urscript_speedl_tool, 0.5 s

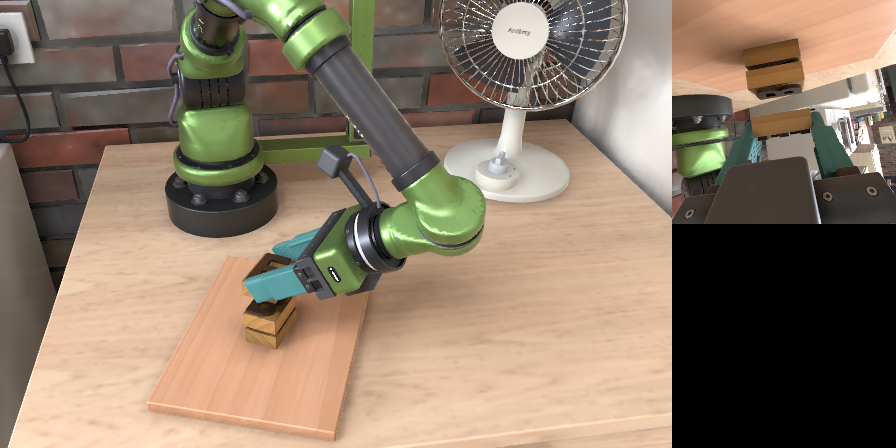R -64 433 555, -78 54 32, -38 1 -93, 55. Camera 538, 0 56 83, 100 -1 0

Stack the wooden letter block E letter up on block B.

speedl(in_tool([0.014, 0.001, 0.012, 0.01, -0.02, 0.02]), a=5)
rq_move(133)
